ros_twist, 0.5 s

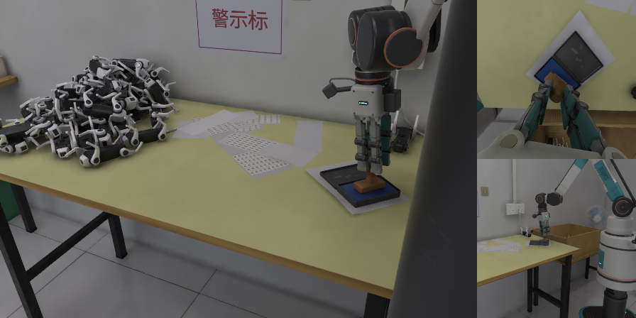R 524 -182 88, -11 -8 -99, 53 -85 0, 27. Camera -78 297 487, 84 -27 -48, -32 -95 -3

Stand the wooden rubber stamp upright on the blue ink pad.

twist: {linear: {x: 0.002, y: 0.000, z: 0.016}, angular: {x: 0.00, y: 0.01, z: 0.00}}
gripper: {position: 0.056}
